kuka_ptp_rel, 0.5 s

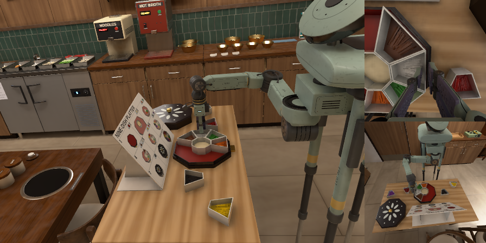R joints 90 98 -82 106 -80 95 15, 614 -283 54, 0 1 -100, 3 -100 -1, 14. Torso joints 588. Base. Camera 528 910 731, 13 -88 -46, -99 -10 -10

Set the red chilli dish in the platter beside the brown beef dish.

PTP_REL {A1 2.85, A2 3.18, A3 2.23, A4 -1.70, A5 3.73, A6 1.38, A7 12.38}
GRIP(20.0)
